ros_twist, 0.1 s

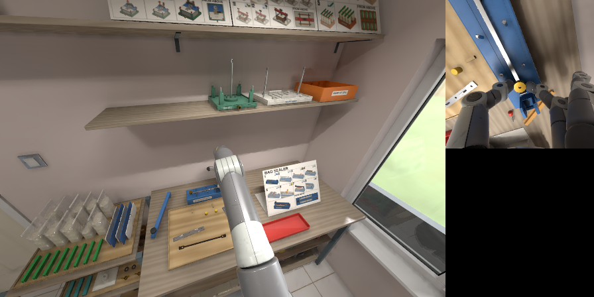R 775 -87 88, 0 0 -100, 89 -46 0, 22, tips 0 -23 175, 30 109 169, 0 22 178, -30 108 170. Base. Camera 26 131 885, 81 -25 -53, -29 -96 0

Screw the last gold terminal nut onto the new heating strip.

twist: {linear: {x: 0.001, y: 0.004, z: 0.007}, angular: {x: -0.01, y: 0.00, z: 2.00}}
gripper: {position: 0.021}
thumb: {thumb_x: 0.000, thumb_y: 0.000, thumb_z: 0.000}
index: {index_x: 0.000, index_y: 0.000, index_z: 0.000}
middle: {middle_x: 0.000, middle_y: 0.000, middle_z: 0.000}
ring: {ring_x: 0.000, ring_y: 0.000, ring_z: 0.000}
cmd_vel: {linear: {x: 0.000, y: 0.000}, angular: {z: 0.00}}
